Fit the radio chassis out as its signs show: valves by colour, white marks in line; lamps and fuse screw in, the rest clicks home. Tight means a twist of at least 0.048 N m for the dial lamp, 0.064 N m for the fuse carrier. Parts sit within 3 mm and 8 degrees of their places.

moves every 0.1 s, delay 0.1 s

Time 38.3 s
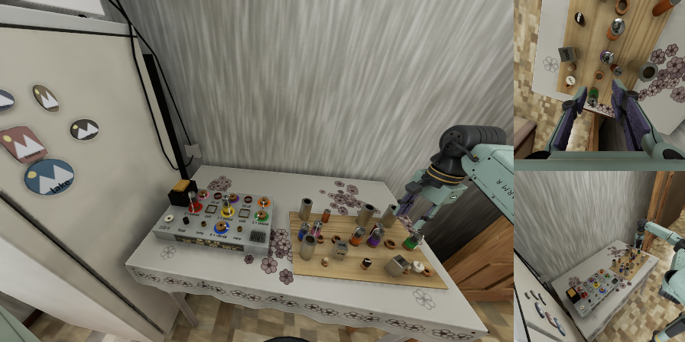C535 R618603333500600500479500598041e595562248 E524535

R535514493500497499500
R522516496500496499500
R511516499500496499500
R504511501500497499500
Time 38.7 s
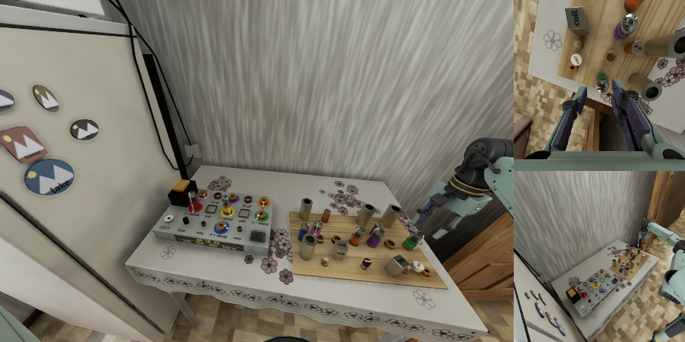C535 R631609330500600500474500597041e595566249 E524535

R501506501500497500500
hold
hold
hold
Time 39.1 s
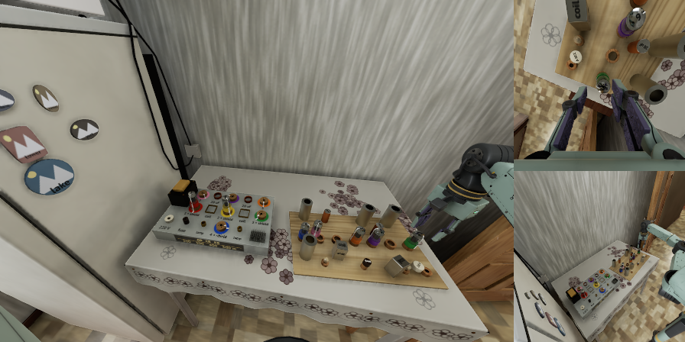C535 R632612331500600500471500596041e596567250 E524535

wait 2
R500506504
R500512507
R500515506
R500514502
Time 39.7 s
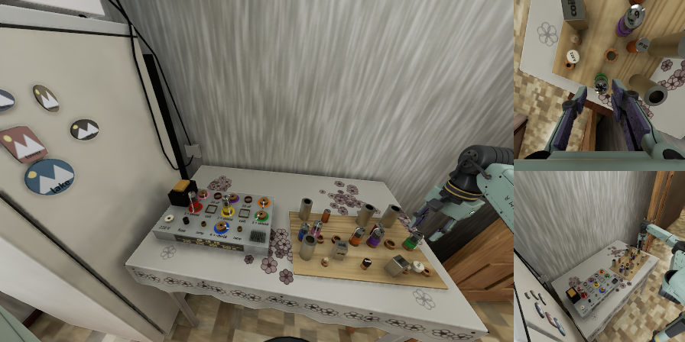C535 R631614332500600500471500596041e596569251 E524535

R500513500
R500513500
R500512500
R500510500
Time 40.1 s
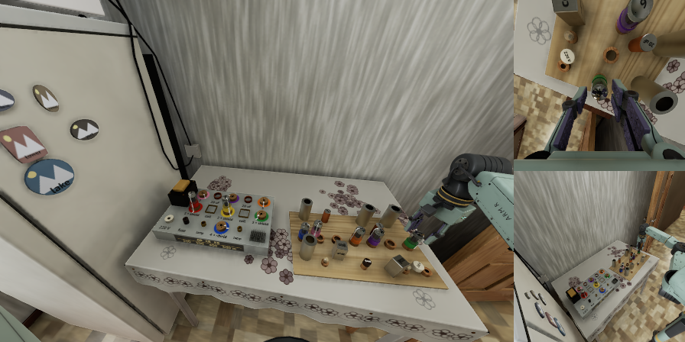C535 R632620333500600500471500596041e596571251 E524535

hold
hold
R500500500500500500476
hold
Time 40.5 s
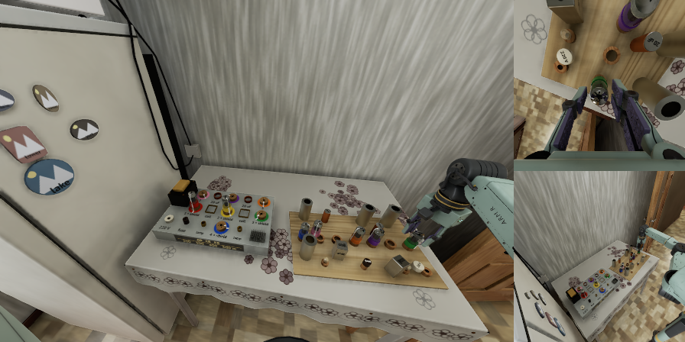C535 R632623333500600500471500596041e596573250 E524535

hold
hold
hold
hold
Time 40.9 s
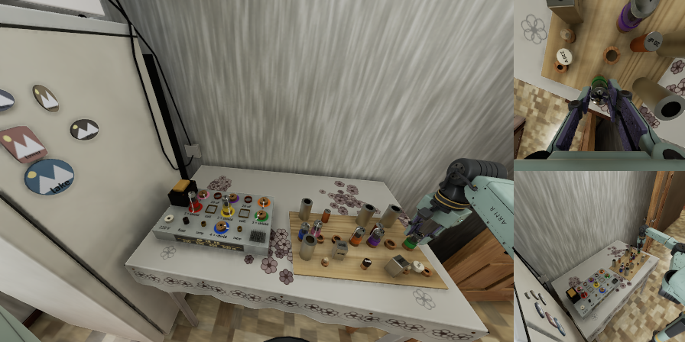C535 R632623333500600500471500596028e596573250 E524535

hold
hold
hold
hold
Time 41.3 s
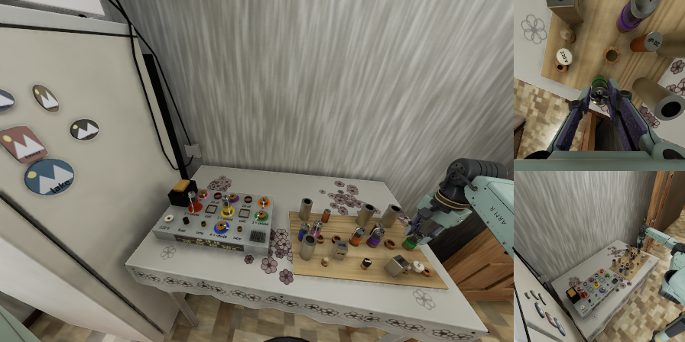C535 R632623333500600500471500596027e596573250 E524535

R500494500
R500486500
R498477500
R494471501500501500500
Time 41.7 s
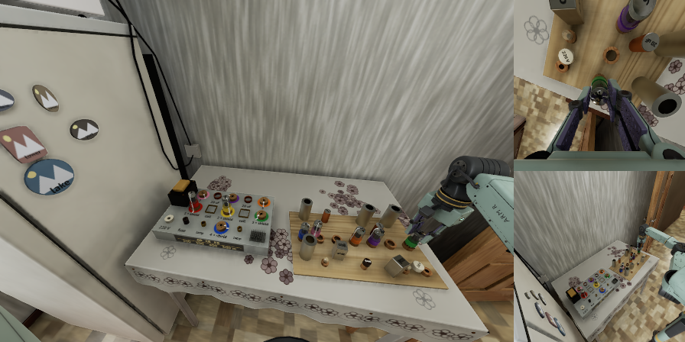C535 R631621333500600500471500596027e596571251 E524535

R483467503500505500500
R472465506500509500500
R463468507500511500500
R456473508500512500500
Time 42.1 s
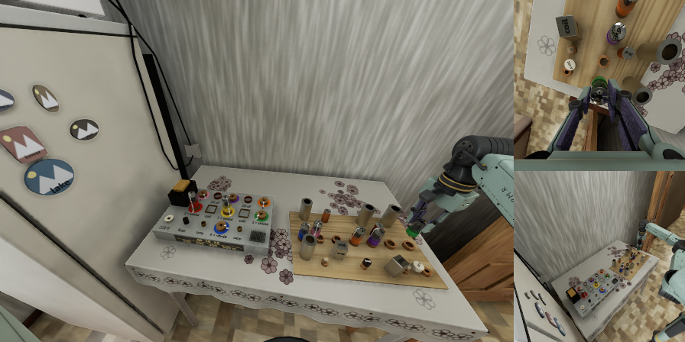C535 R625606334500600500478500598027e595564251 E524535

R452478509500512500500
R451482509500512501500
R449485510500512501500
R448487510500513501500
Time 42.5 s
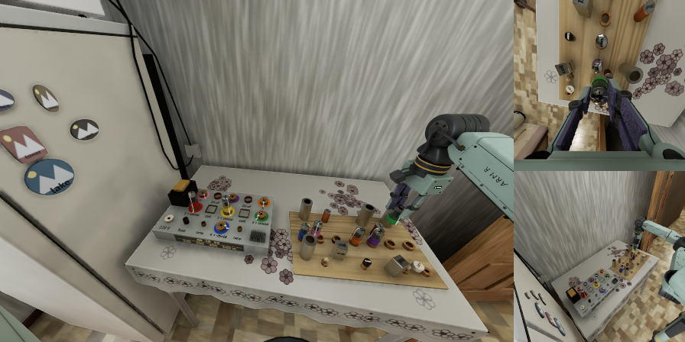C535 R605596338501600500496500600027e593558251 E524535

R448490511500512501500
R449492510500512501500
R449493510500512501500
R449494510500512501500
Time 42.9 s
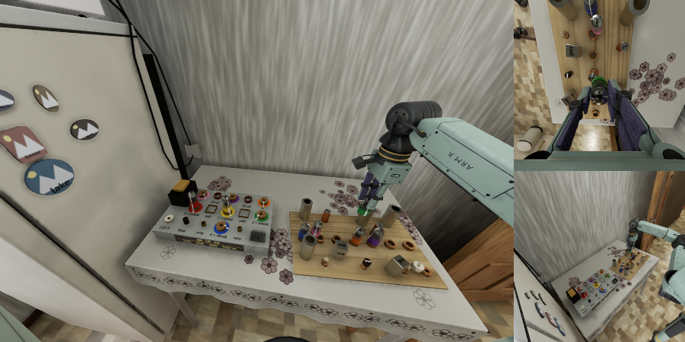C535 R582592343501600500514500599027e591552255 E524535

R447495511500512501500
R447497511500512501500
R448499510500512501500
R449500510500512500500e490495526
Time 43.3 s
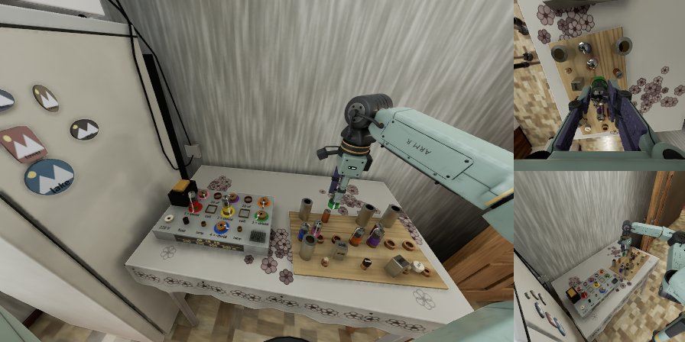C535 R559590347500600500532500595027e587546263 E524535

R449501510500512500500e491502530
R448503510500512501500
R448505510500512501500e487502532
R449507510500512500500e486507535
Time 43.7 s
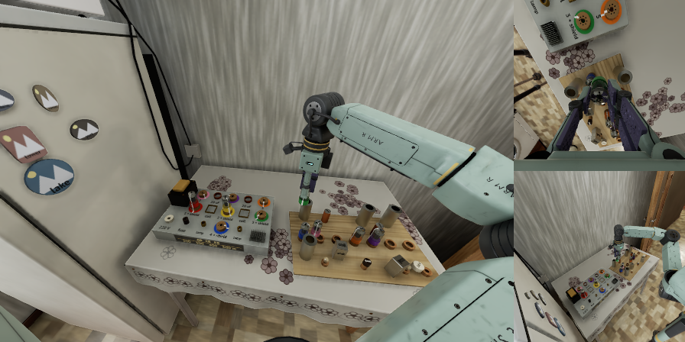C535 R536590352500600500549500587027e582545276 E524535

R449511510500512500500
R452515509501512501500e483506532
R459518508501513501500e487515530
R469522506500513501500e489513524
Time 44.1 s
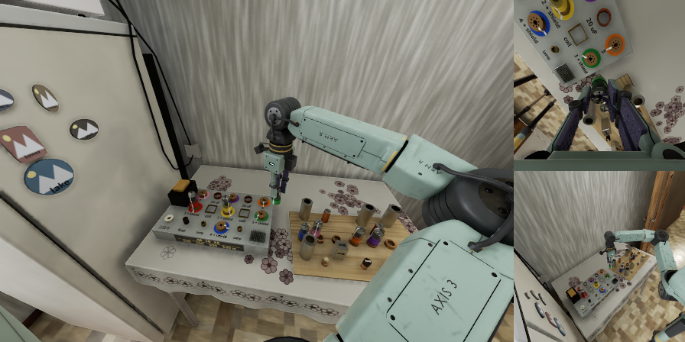C535 R515595356501600500564500577027e575546291 E524535

R481522504500512500500e494508513
R492518501501511500500e498503504
R498512500501508500500e501502500
R501506500500505500500
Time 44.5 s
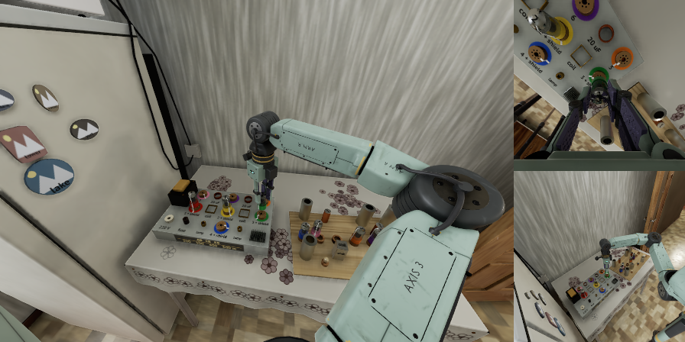C535 R505603358500600500575500566027e572550298 E524535

R500502500
hold
hold
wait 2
R499504500
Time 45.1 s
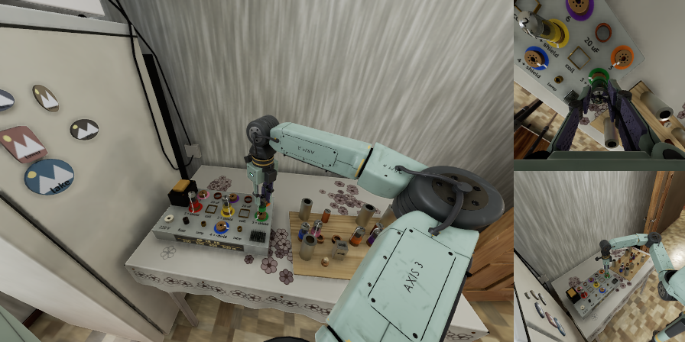C535 R505605358500600500580500561027e572551298 E524535

R499507499500499500500
R499509499
R500510500
R500510500
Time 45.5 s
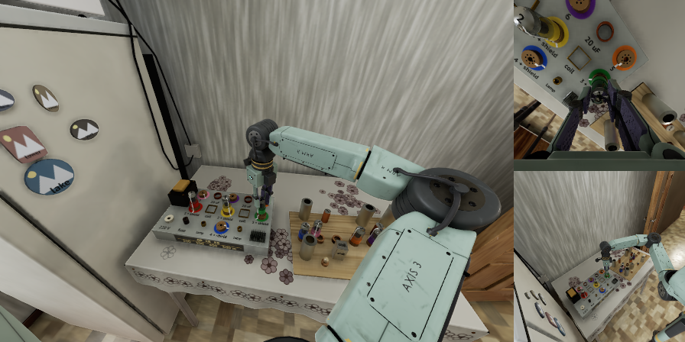C535 R505609358500600500579500561027e573552298 E524535

R500509500
R500511500
R500514500
R500514500
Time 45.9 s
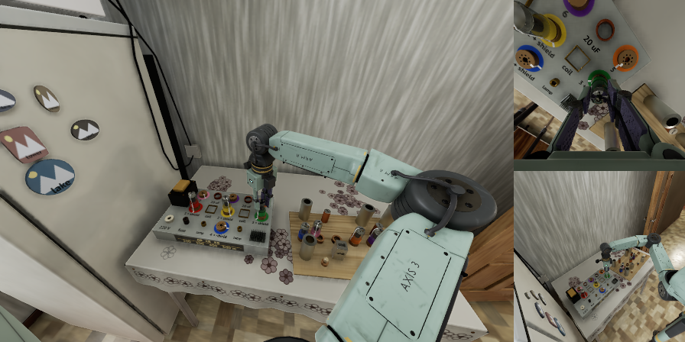C535 R505611358501600501579499561027e573553299 E524535

hold
hold
R500507501
R499502501499500500510
R499500501499500500509
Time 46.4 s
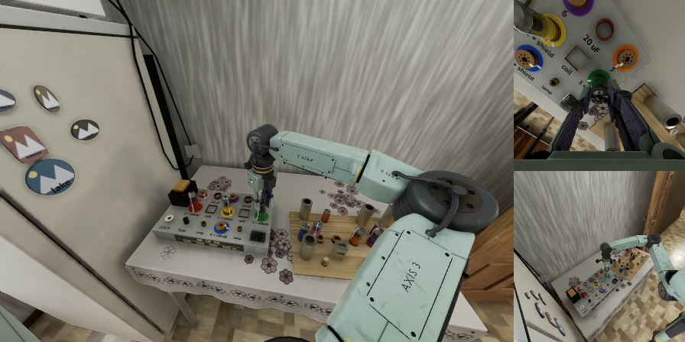C535 R505611358500600500579499561027e573553299 E524535

hold
hold
R500499499
R500494500
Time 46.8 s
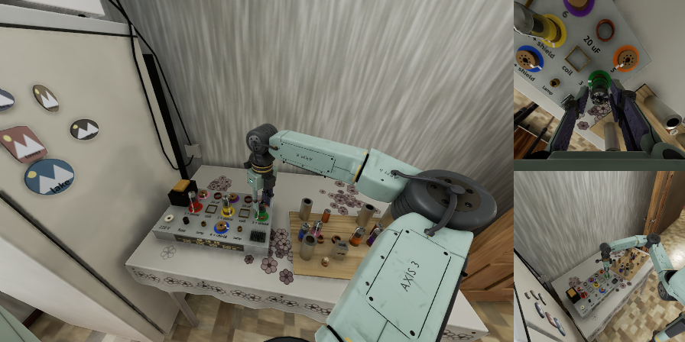C535 R505611358500600500579500561036e573553299 E524535

R501487500
R501481500
R501479500500499500500
R503480498500495500500
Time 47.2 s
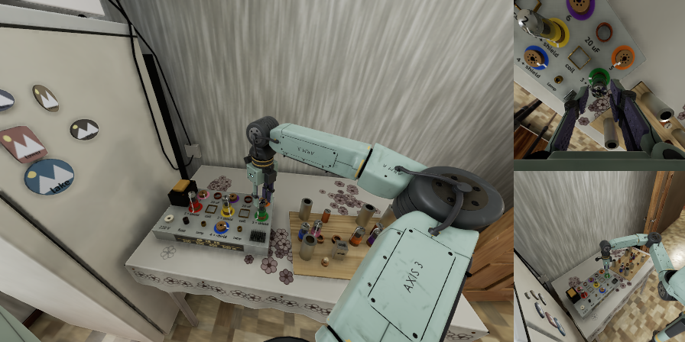C535 R505605358500600500579500561036e572551298 E524535

R507480497500490500500
R512483495500486500500
R515486493500483500505
R518490492500482500500
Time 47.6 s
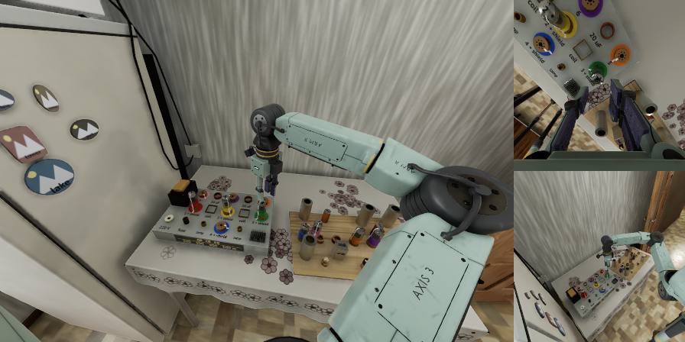C535 R509597356500600500568500574036e573549295 E524535

R519493492500482500500
R520495491500481500500
R520497490499481500500
R520499491499481500500
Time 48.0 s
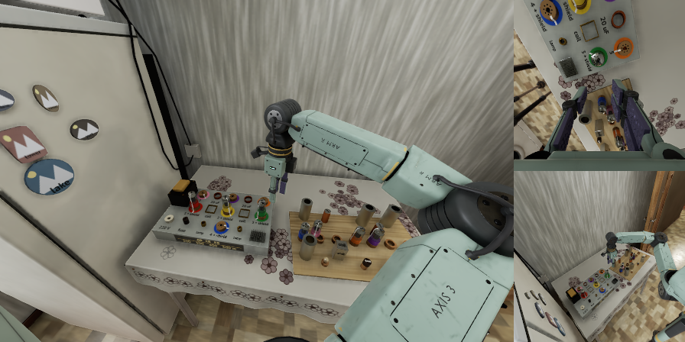C535 R516594353500600501548500588041e579552290 E524535

R520500491500482500500
R520502491500482500500e511507484
R521503491500482499500e509497480
R521505491500481499500e509499481
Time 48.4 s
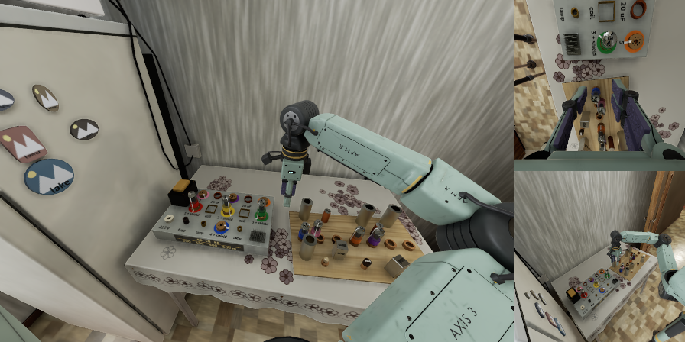C535 R526594348500600500518500598041e584555284 E524535

R519506491500482500500e509506484
R518508492500482500500e508501481
R518509492500481500500e507499481
R517511492499482500500e507506486
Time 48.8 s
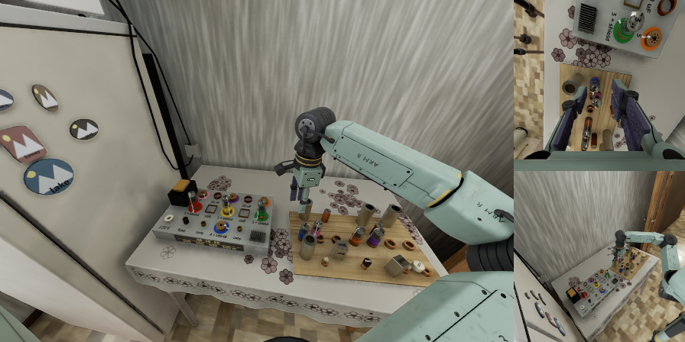C535 R534597344500600501490499600041e587556275 E524535

R516515493499481500500e508512487
R513517495500481500500e505504487
R510518495500482500500e504500487
R506519497500485500500
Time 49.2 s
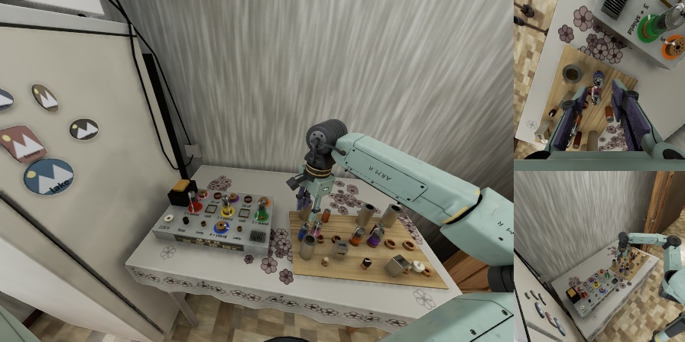C535 R540603342500600500465500594041e590558268 E524535

R503519499500487500500
R501514499500491500500
R500507499500495500500
R500502500
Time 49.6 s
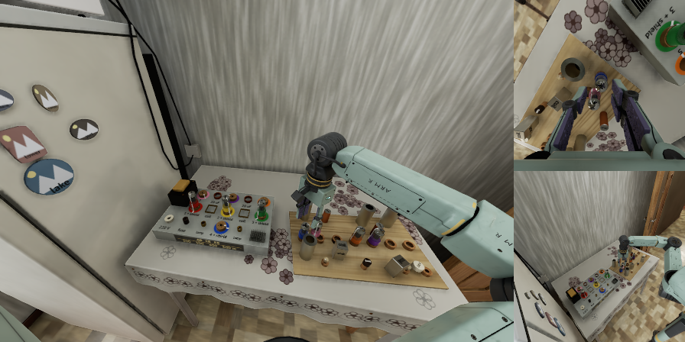C535 R542610341500600500448500585041e592562266 E524535

hold
hold
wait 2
R500507502
R501513504
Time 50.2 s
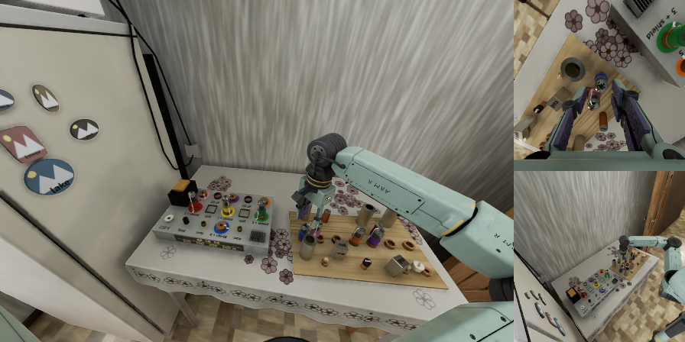C535 R542611341500600500447500585041e592562267 E524535

R500516503
R500515502
R500515501
R500515500
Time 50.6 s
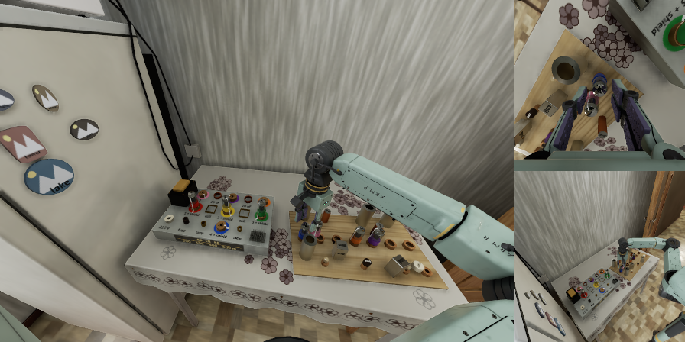C535 R542617342500600500447500585041e592565268 E524535

R500513500
R500510500
hold
hold
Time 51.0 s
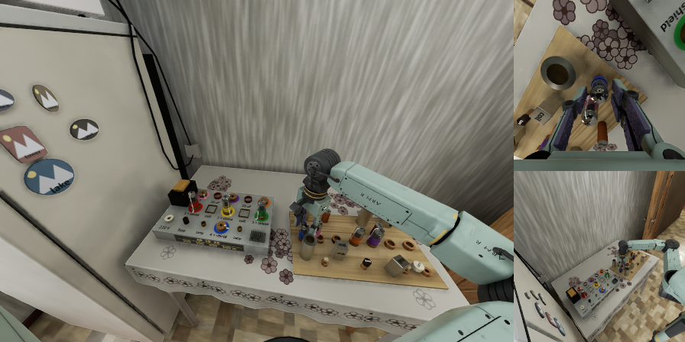C535 R542623342500600500447500585041e593568268 E524535

R500500500501500499476
hold
R500500500500500500500
hold
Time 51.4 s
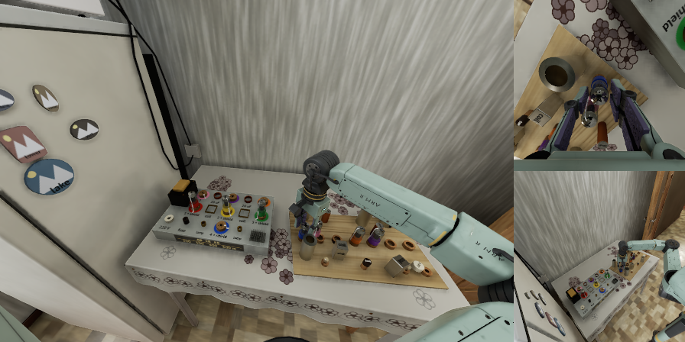C535 R542623342500600501447500585033e593568268 E524535

hold
hold
hold
hold
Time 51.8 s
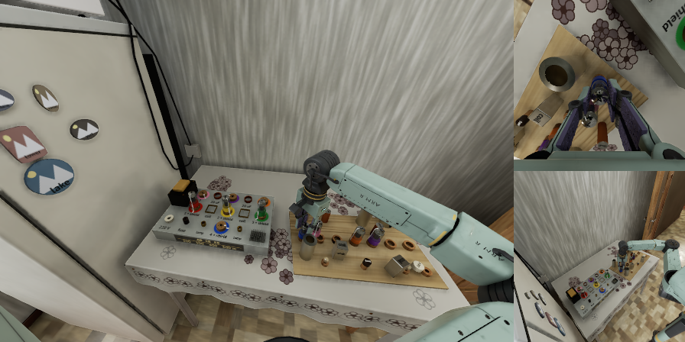C535 R542623342500600500447500585027e593568268 E524535

hold
hold
R500494500
R500486500
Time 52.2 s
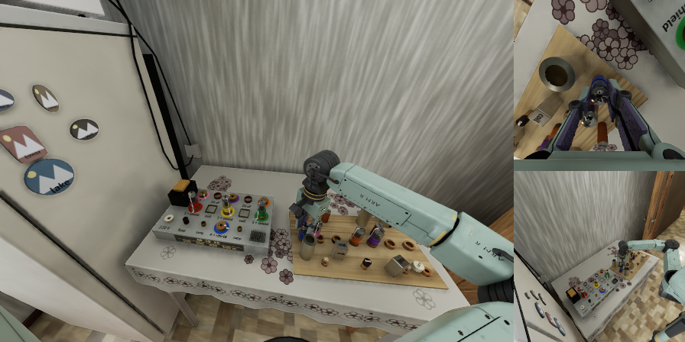C535 R542623342500600500447500585027e593568268 E524535

R498477500
R494471500
R483467501
R472466501
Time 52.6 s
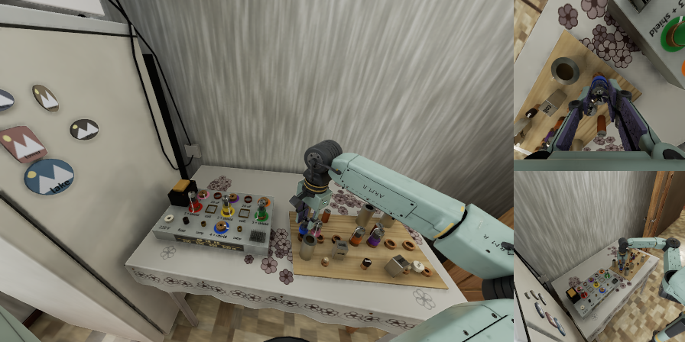C535 R541614342500600500447500585027e592564268 E524535

R461469502500501500500
R455475502
R452481502500501500500
R449484502
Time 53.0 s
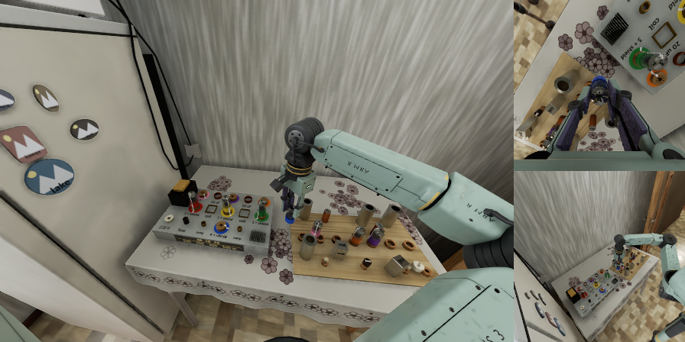C535 R526601343500600500447500585027e586554277 E524535

R448489502500501501500
R448492502
R447495502500501500500
R446499502500501500500e469501539
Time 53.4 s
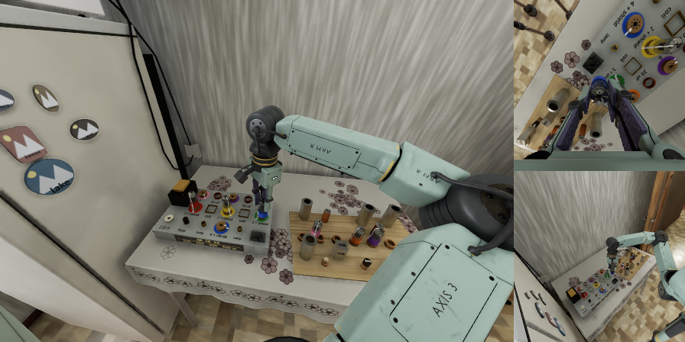C535 R503595344500600500449500586027e575547292 E524535

R447503503e469508539
R450507503500501501500
R456512501
R466516501
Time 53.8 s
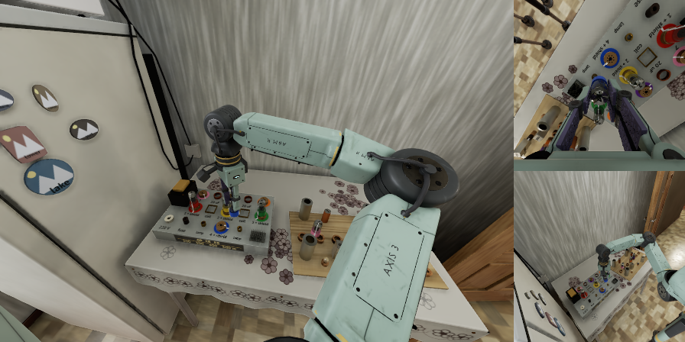C535 R480596345501600500450501586027e561547308 E524535

R480518501501501501500
R490518501
R497512500
R500506500500501500500
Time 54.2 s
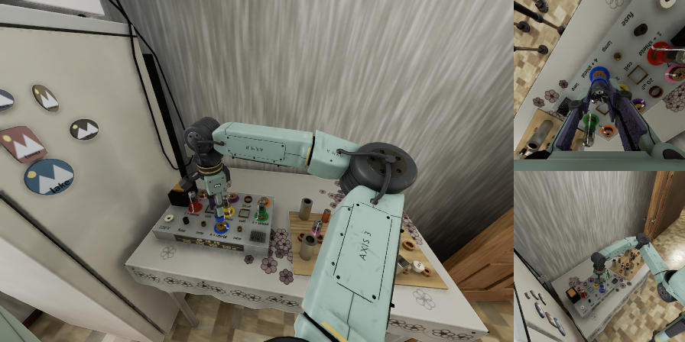C535 R470604346500600500451500587027e554549314 E524535

R501502500
hold
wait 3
R501504500
R501508500
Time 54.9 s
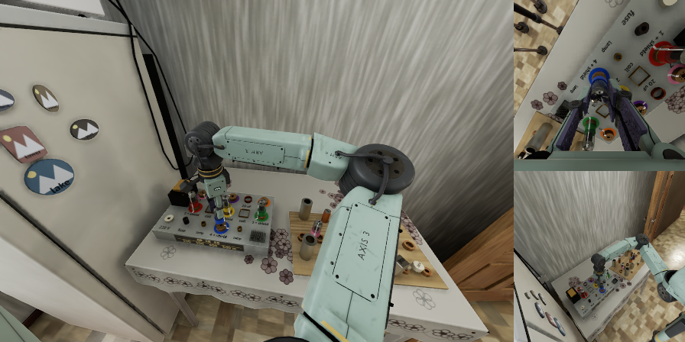C535 R470605346500600500452500588027e554549314 E524535

R501510500
R500509500
R500509500
R500510499
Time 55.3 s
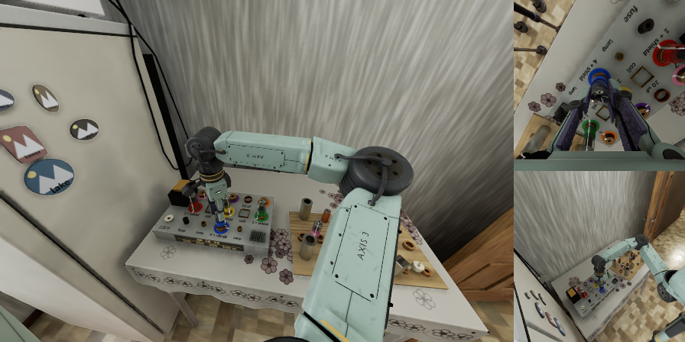C535 R470609346500600500452500588027e554551314 E524535

R500512500
R500514500
R500515500
hold
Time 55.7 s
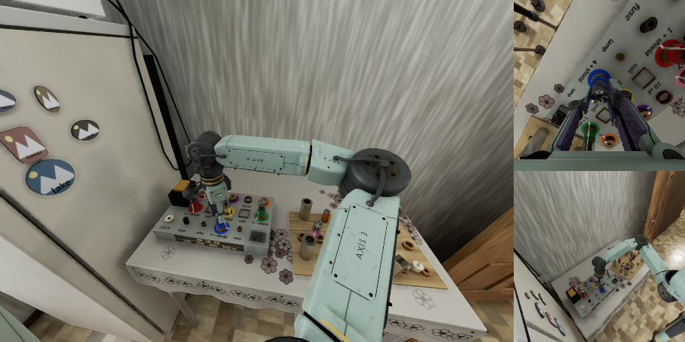C535 R470611346500600501452499588027e554552315 E524535

hold
R500507500
R500502500499500500510
R500500500499500500509
R500500500
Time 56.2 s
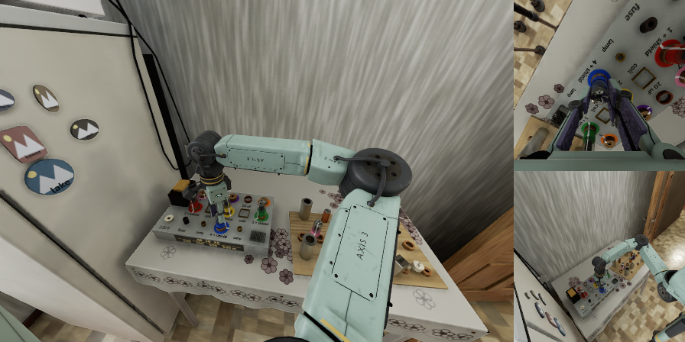C535 R470611346500600501452499588028e555552315 E524535

hold
R500499500
R500494500
R500486500
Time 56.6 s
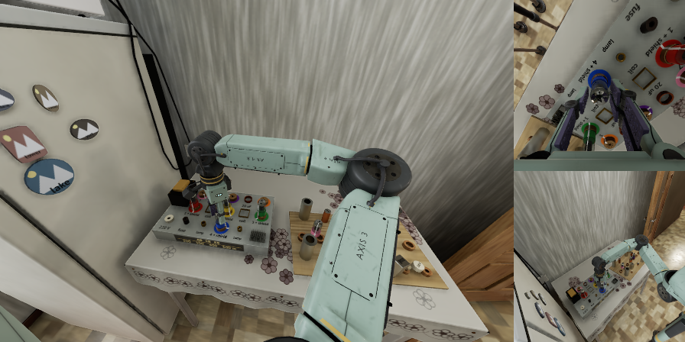C535 R470611345500600500452500588036e555552315 E524535

R502478500
R505472500500500500505
R518469499500504500500
R532471498500507500500
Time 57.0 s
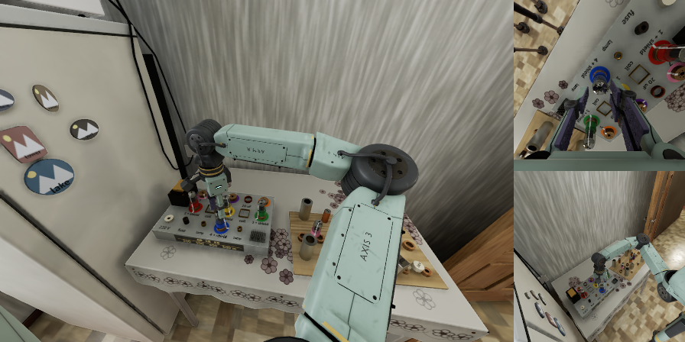C535 R471602345500600500452500588037e555548313 E524535

R543477497500509500500
R548483497500509500500
R551488497499509500500
R553491497499509500500
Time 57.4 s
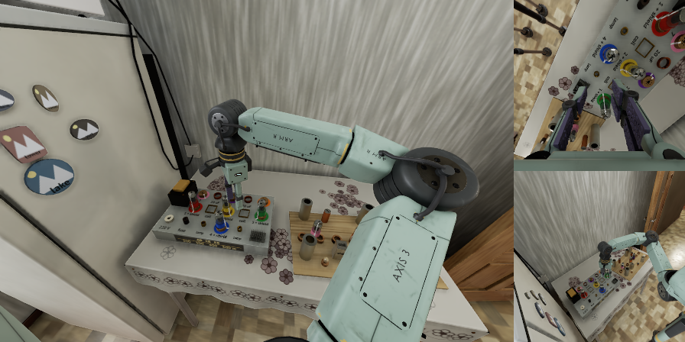C535 R488592344500600501463499593041e566545301 E524535

R553494497499509499500
R553496497500509499500
R553498497500509499500
R553499497500509499500
